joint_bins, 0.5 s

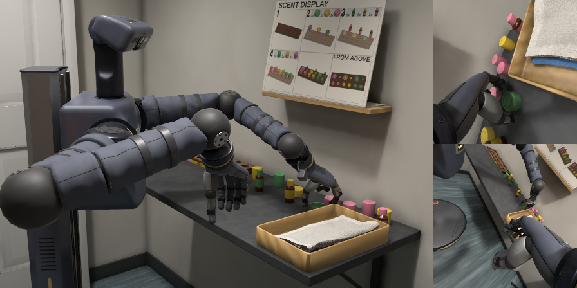R joints 83 105 -64 131 128 -75 -39, 304 -323 973, 0 0 -100, 39 92 0, 62, tips 15 9 125, 21 85 125, 4 85 126, -13 86 122, -27 88 109. L joints 95 15 -107 82 55 -76 66, 645 75 832, 2 33 -94, -100 5 0, 64, tips 15 -7 124, 24 -87 126, 6 -87 125, -10 -40 66, -21 -39 60. Torso joints 572. Base. Camera 217 -1249 1342, 8 97 -24, 100 -8 1

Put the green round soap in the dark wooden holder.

128 128 128 128 128 128 128 165 128 128 128 128 128 128 128 128 128 128 128 128 128 128 128 125 128 127 128 125 129 130 169 128 127 128 128 128 128 128 128 128 128 128 128 128 128 128 128 128 128 128
